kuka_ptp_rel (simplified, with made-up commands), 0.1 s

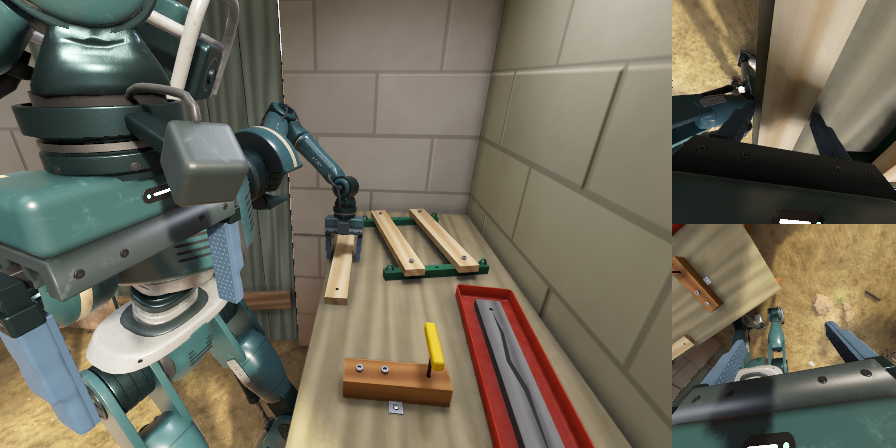R joints 126 61 -85 117 -56 113 -116, 320 -252 1161, 0 0 -100, 0 -100 0, 110. L joints 62 124 -99 135 -91 51 -65, 167 415 837, 6 -19 -98, 95 31 -1, 78. Torso joints 365. Base. Camera 496 -360 1322, -38 83 -41, 91 42 0

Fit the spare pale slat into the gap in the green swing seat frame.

L: PTP_REL {A1 0.02, A2 -0.09, A3 0.12, A4 -0.10, A5 0.08, A6 0.09, A7 -0.01}
L: GRIP(37.7)
